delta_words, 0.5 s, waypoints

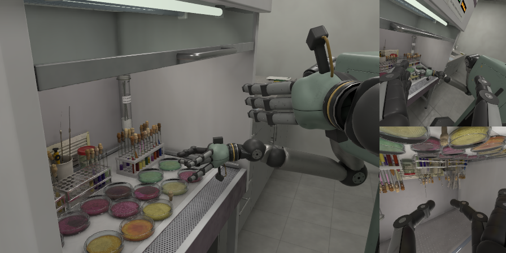R -22 387 890, -99 7 -11, 11 3 -99, 30, tips 0 -25 145, 23 102 129, 0 23 146, -23 102 129. L 175 94 497, -8 7 99, 96 -25 9, 126, tips 0 76 145, 23 -74 147, 0 -74 147, -23 -74 147. Camera 1357, 0 30 95, 100 0 0

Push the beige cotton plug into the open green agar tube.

R left 32 down 51 near 14 tipaway 8 ccw 2 tipright 36 open 1t500500500i500500500m500500500r500500500 L right 0
